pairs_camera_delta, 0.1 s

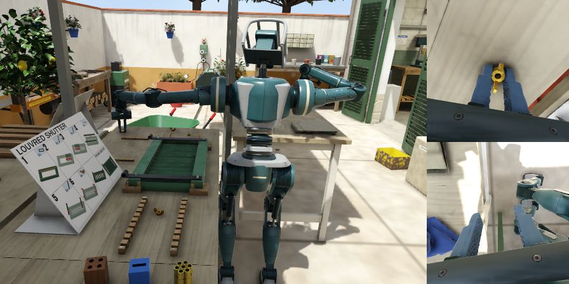R 525 -224 1806, -3 94 34, 18 34 -92, 45. L -537 -69 1794, -3 94 34, -95 8 -30, 17. Base. Camera 569, 3 -94 -34

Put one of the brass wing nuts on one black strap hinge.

R: position x=+13 y=+2 z=+14 rotation rx=+0.0 ry=+0.0 rz=-0.1 grip=-13 | L: position x=+2 y=-15 z=-5 rotation rx=+0.0 ry=+0.7 rz=+0.3 grip=-16 | base forward=+0 left=+0 turn_left=+0.0
